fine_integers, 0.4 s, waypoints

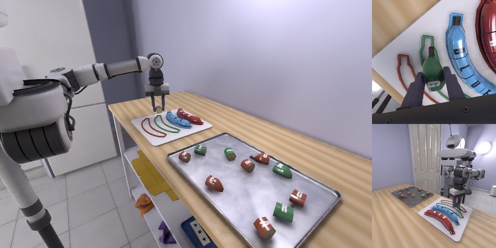R 657 307 73, 0 0 -100, 93 -38 0, 33. Base. Camera 326 -458 379, 49 76 -43, 84 -55 -2
65670,30686,7294,-26034,-17517,6,3319,0,0,0

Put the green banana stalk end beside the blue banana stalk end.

65325,31725,6834,-26046,-17431,-19,3161,45,39,-1
